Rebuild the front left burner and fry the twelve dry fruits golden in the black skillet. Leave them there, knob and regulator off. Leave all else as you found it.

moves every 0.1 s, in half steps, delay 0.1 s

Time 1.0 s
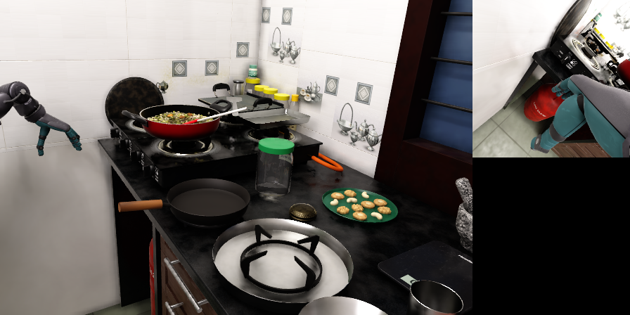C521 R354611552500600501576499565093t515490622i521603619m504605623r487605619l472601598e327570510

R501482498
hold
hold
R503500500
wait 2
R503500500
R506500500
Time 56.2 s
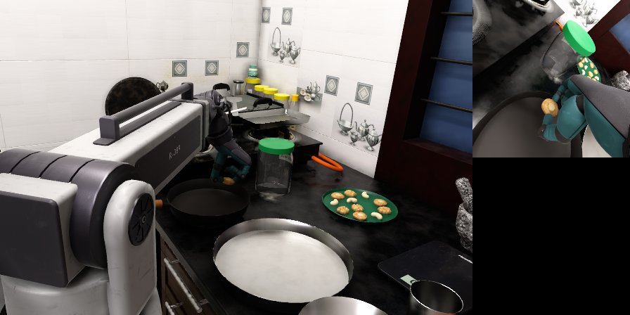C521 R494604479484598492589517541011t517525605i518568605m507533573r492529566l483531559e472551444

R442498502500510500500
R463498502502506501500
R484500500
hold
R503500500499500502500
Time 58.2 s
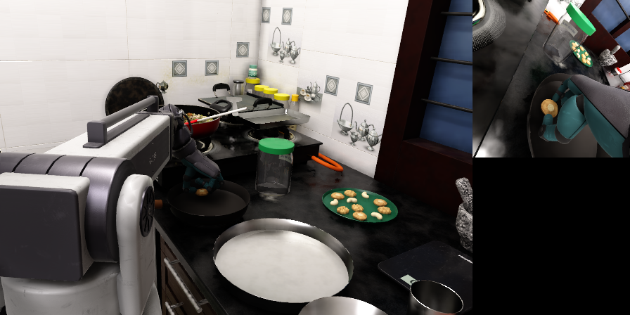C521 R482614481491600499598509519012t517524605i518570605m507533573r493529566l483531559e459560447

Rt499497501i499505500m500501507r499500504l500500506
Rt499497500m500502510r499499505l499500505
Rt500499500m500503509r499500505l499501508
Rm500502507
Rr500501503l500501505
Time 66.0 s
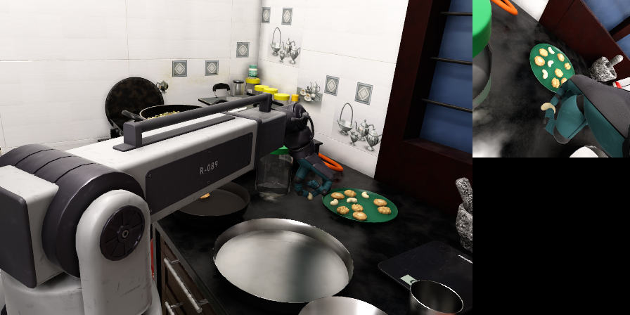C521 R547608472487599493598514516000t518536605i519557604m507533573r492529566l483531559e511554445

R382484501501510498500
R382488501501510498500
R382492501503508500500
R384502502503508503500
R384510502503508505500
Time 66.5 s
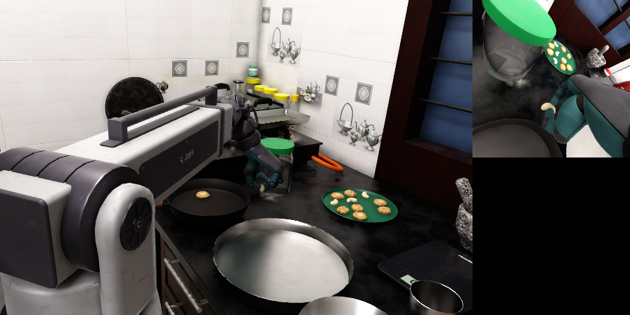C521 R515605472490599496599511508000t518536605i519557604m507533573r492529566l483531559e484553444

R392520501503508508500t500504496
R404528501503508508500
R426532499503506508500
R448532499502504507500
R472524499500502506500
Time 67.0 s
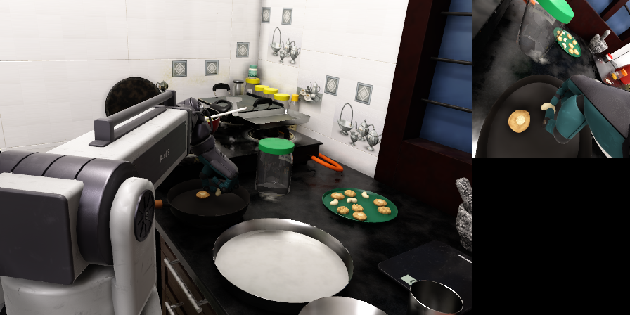C521 R490612472485599500599515502000t518536605i519558604m507533573r492529566l483531559e467557443

R489516501t500503498i501498500r500500499
Rt500501499i500499500l501500500
R500502500t500499500i500500499r499500500l500500499
Ri500501500r499500500l500500501
Rt500499500i500501500r500500499l500500501
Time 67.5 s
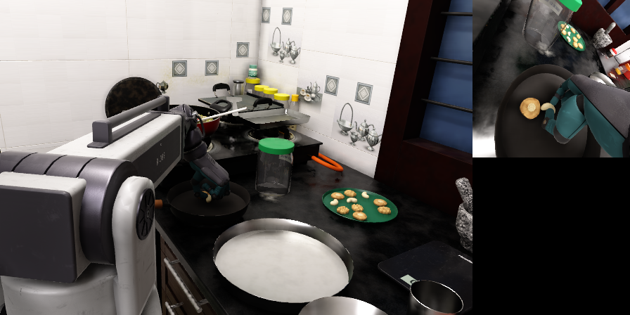C521 R487615472483599500599517501000t518535605i519558604m507533573r492529566l483531558e466559443

Rt500499499r501500500
Rt500497500i499503501
Rt500494500i499507501m500500505r500500503l500500506
Rt500494501i499508501m500500507r499501505l500501505
Rt499496500m500500507r499501506l500501508
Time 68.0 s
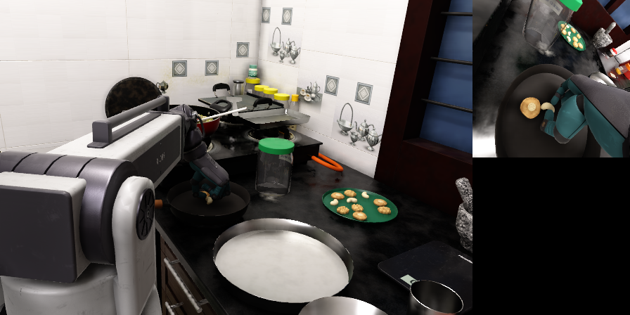C521 R487615472483599500599517501003t518530605i518564605m507533576r492529569l482531561e466559443

Rm500503508r499502505l500501505
Rt500500499m499504507r500501503l500501503
Rr500501503l500501502
Rl500501502
Rr500500502
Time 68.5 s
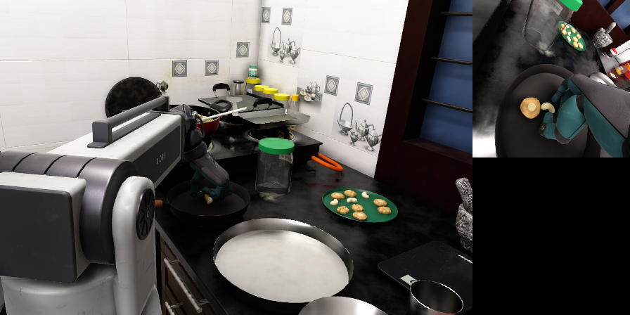C521 R487615472483599500599517501009t518528604i518568605m506536586r492531577l482533568e466559443

Rm500500501
Rr500500501l500500502
R503498500
R503494500
R504490498t499498500i499501500
R513482498t499495500i499505500
R525476498500500497500t499493501i499507500
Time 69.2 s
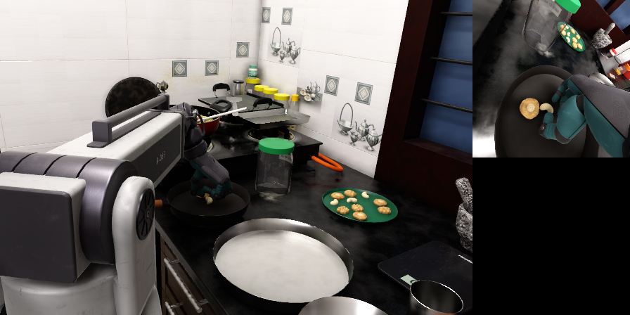C521 R488612472483599500599517501012t517526604i517570605m506536587r492531578l482533570e466557443

R548470500500502494500
R569468500499502492500
R592472498498502490500
R610480496498502490500
R620490496498502493500
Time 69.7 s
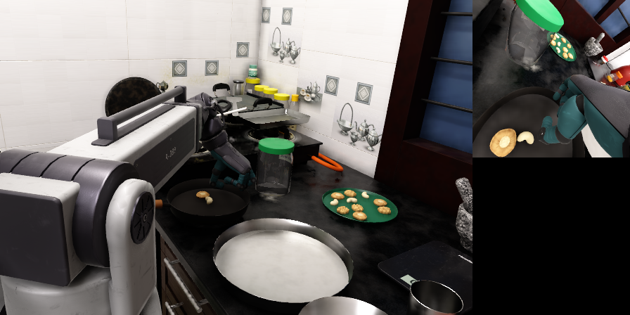C521 R507605472489599499599511500020t517521605i517575605m506536587r492531578l482533570e479553444

R623498496497502495500
R624508495
R624514495498502499500
R624518495
R624518495499500502500
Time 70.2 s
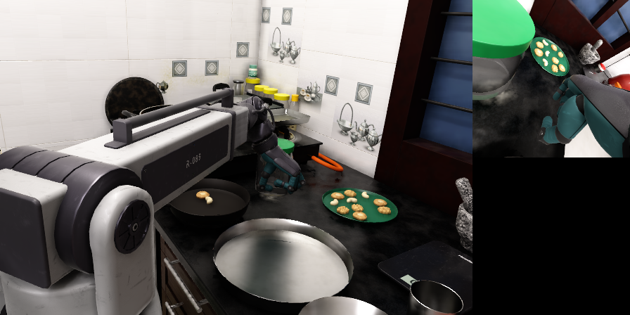C521 R539607471491600497600509498020t517521605i517575605m506536587r492531578l482533570e505555447

R626518493502500501500
R626518493502500501500
R623518493503498500500
R620516494
R607514493504498498500
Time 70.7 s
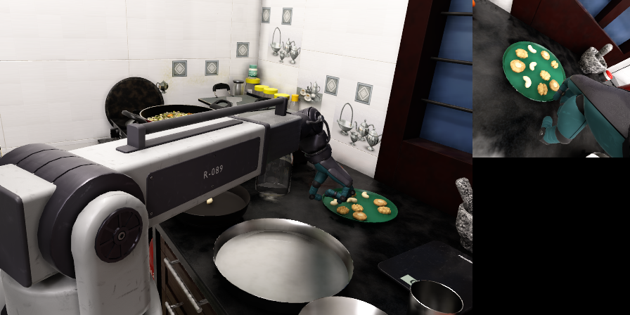C521 R571611469489599498599511499020t517521605i517575605m506536587r492531578l482533570e534558447

R592512493504498498500
R566508494
R544506496
R520504499
R507502498503500500500
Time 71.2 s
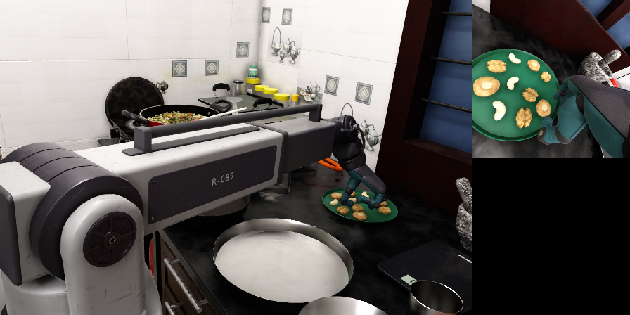C521 R587613468490599499599510500020t517521605i517575605m506536587r492531578l482533570e548560447

hold
hold
R502510501
R500518503498498499500
R500526503
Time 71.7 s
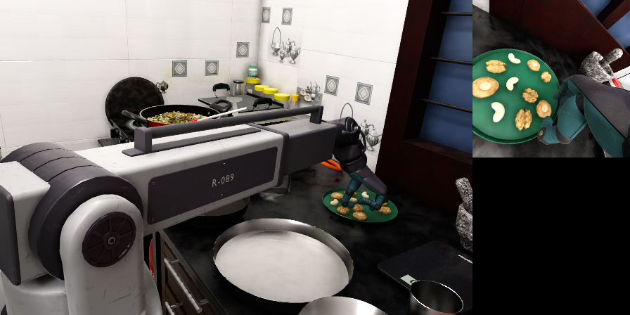C521 R587616469490600499600510501020t517521605i517575605m506536587r492531578l482533570e547562446

R502528501
R503524500
R501514498
hold
hold
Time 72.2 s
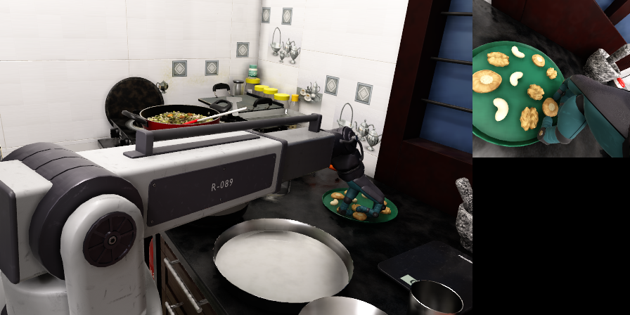C521 R587620469490600499600510501020t517521605i517575605m506536587r492531578l482533570e547566447

Rt500501499i500498500
Rt500505499i500495500
hold
Rt501504500i501495500
Rt501503500i501495500
Rt500498500i500499500
Rt500501499i500497499m500499498r500500498l501499499
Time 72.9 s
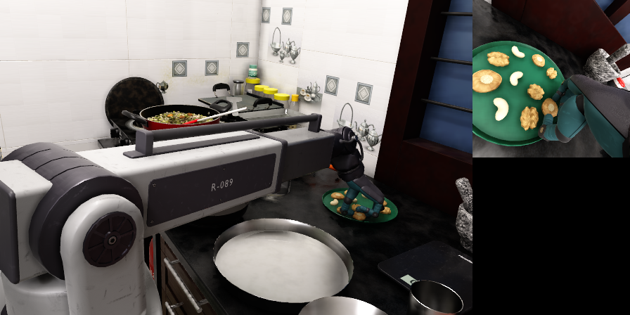C521 R587620469490600499600510501013t517525605i518570606m506536587r492531578l482533570e547566447

Rt499503499i500496498m501498496r500499496l501499496
Rt500504499i501495498m501498496r500499496l502499496
Rt501505498i501495498m500498496r500499496l502499496
Rm500498496r500499496l501500496
Rt500505498m500499496r500499496l501499496
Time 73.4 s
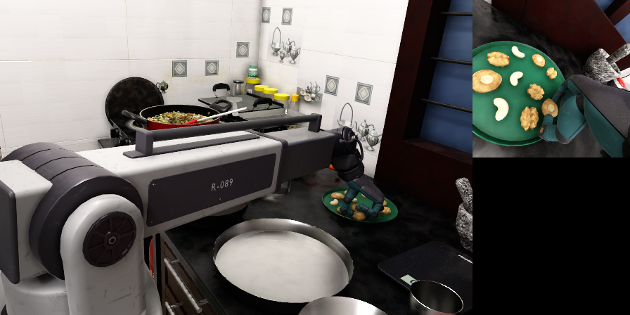C521 R587620469490600499600510501011t518525604i518568605m507533582r492530574l483531565e547566447

Rm500499496r500499496l501500497
Rm500499496r500499496l501500497
R503494500
R500486500m500500497r500500496
R493476499
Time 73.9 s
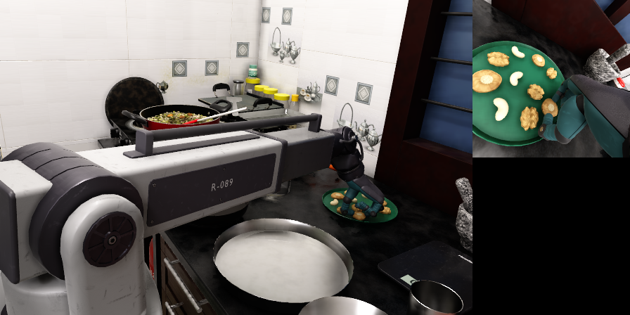C521 R587619469490600499600510501009t518526604i518568605m507532576r492529569l484531560e547565447

R482470503502502501500
R458466506500506503500m500501498r500500497
R434466509502508504500
R407472512502512504500
R389480514502514504500
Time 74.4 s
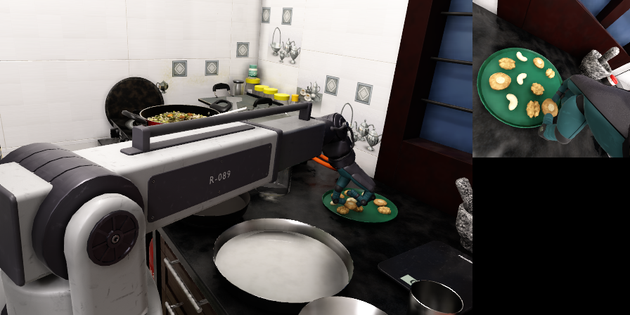C521 R576611471489599501599511497010t518526604i518568605m507533573r492529567l484531559e535557448

R378482515500514503500
R376482514499514504500
R373482514499514504500
R375482515499514502500
R375482512497514500500
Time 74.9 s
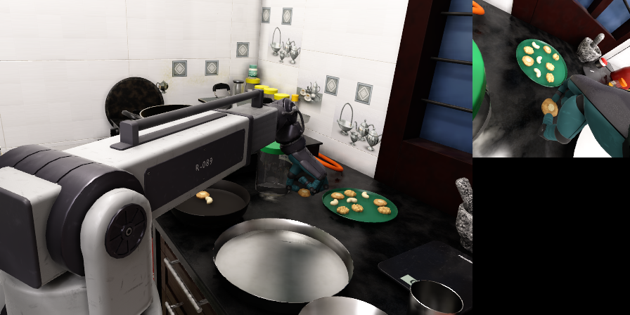C521 R543607475487599503598513484010t518526604i518568605m507533572r492529567l484531559e507553452

R376482514497512500500
R376488514500512500500
R376496514502512501500
R383510515502512504500
R395526514502510507500
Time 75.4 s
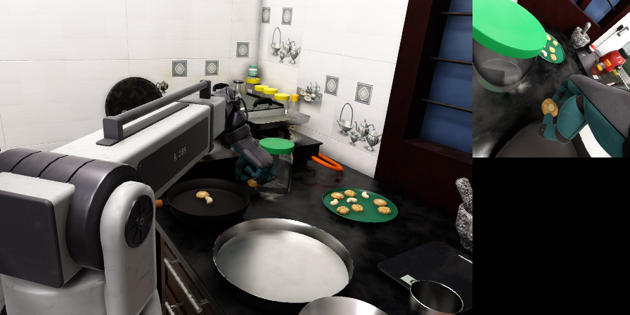C521 R509604478489599505595512473010t518526604i518568605m507533572r492529567l484531559e480552456

R417538512501508508500
R441542510501506508500
R466536505
R486526501t500503498i501497499
R497514500500500503500t500501500i500499500r500500499l500500501
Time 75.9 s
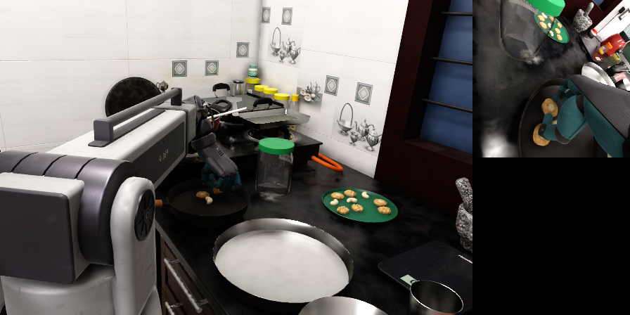C521 R492614481485599506593517467010t518526604i518568605m507533572r492529567l484531559e470559458

Rt500499500i499500500r500499500l500499500
Ri500501500r499500500l501500500
Rt500499500r500500499l501500500
Rt500498500i500501500r500501500l500501500
Rt499497500i499504500m500501506r500500503l500500503
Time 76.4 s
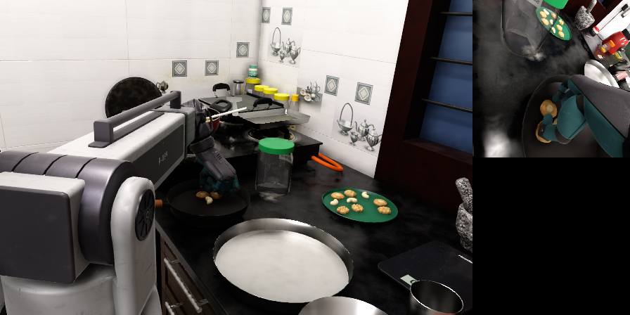C521 R492614481484598506593517467012t518525605i518570605m507533573r492529567l484531558e470559458

Rm500502510r500500505l499501508
Rm500502510r500500505l499501506
Rm500502507r499501503l500500503
Rm499501505r499501503l500501502
Rr499501503l500501502
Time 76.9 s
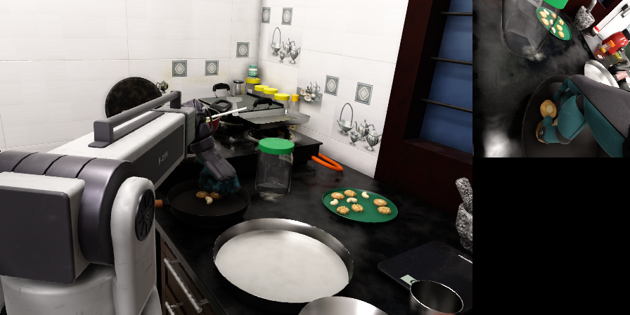C521 R492614481484598506593517467018t517522605i517574605m507535584r492529573l482531565e470559458

Rm500501502r500501503l500501502
Rr500501502l500501502
Rr500501502l500500504
Rl500500504
R503496500l500500502
R506490500l500500501
R513482498t500503499i500497499m500500499r500500499
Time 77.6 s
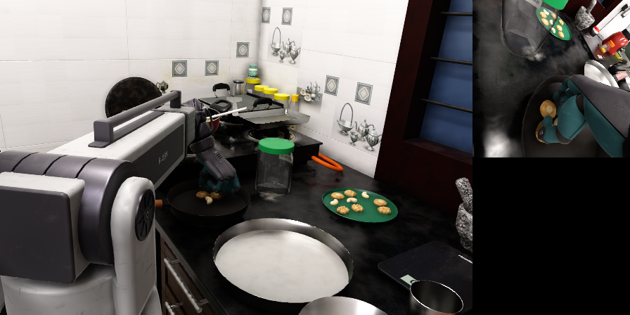C521 R492613481484598506593517468018t517522605i517574605m507536587r491531578l482532570e470558458

R523474499500502497500t500501500i500499500m499500500
R542468497498502496500
R562466499500502494500m500500501
R589470498500504494500
R606478497498504493500
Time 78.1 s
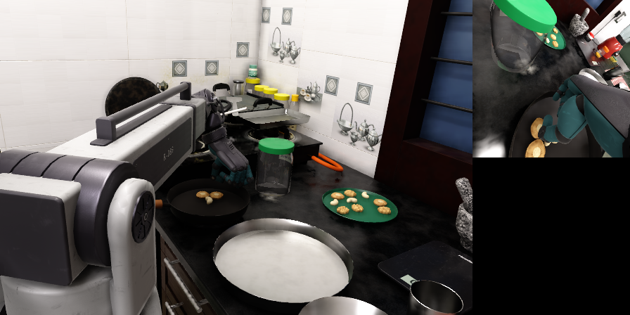C521 R505606480487599506593514465017t517523605i517573605m506536587r491531578l482532570e479553459

R616490498498504496500
R620502499
R622510501500504500500
R623516499
R622518498503500500500
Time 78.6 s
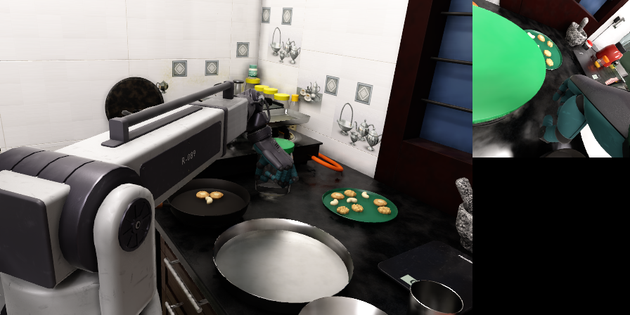C521 R536606480488599505592513462017t517523605i517573605m506536587r491531578l482532570e505553462

R622518498
R622516498
R622516498500498497500
R620518496500496494500
R616518495500496494500
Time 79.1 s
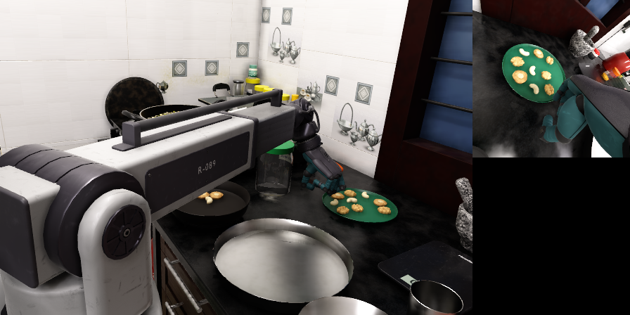C521 R571611480490599505593512465017t517523605i517573605m506536587r491531578l482532570e532557463

R603516495497496495500
R588514497497496495500
R562512499
R538508499498498496500
R518504497
